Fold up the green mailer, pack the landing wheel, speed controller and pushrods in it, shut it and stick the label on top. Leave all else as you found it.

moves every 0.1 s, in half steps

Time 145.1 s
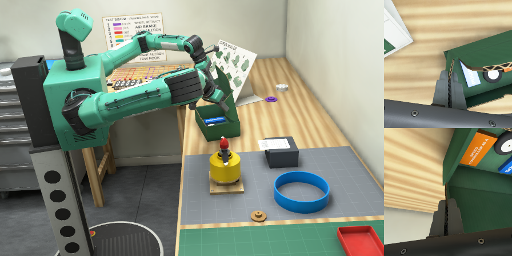C525 R519658634556576533441508580002e482590526 L509652694539592499478508403002e420608759

R487506513506532496500e513504543 L491508483494468494500
R487506515508532499500e513504545 L493508483494468496500
R489506515508532499500e513506547 L493508481492468495500
R489506515508532497500 L493510481492468493500
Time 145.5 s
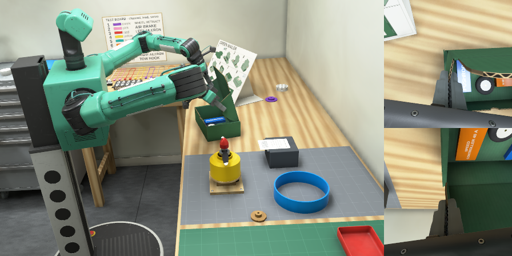C525 R517659637565572522464504593002e484590535 L507653692543590506505504400002e422607758

R489506515508532497500 L495508482492468493500e515496489
R489506515508530497500 L495508482492470493500e517498487
R489508513509526493500 L493512483493476489500
R487512509509520485500 L487516483495482484500
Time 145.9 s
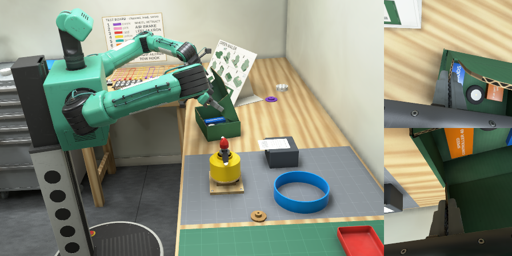C525 R515660640574567512486498599003e486592545 L506654689549586512527498404002e423607757

R484518503508510477500 L481522487500490478500
R482522501506502472500 L477526488504498472500
R482524499504498468500 L475528490506502468500
R484524497502494468500e506520531 L477528492508506471500
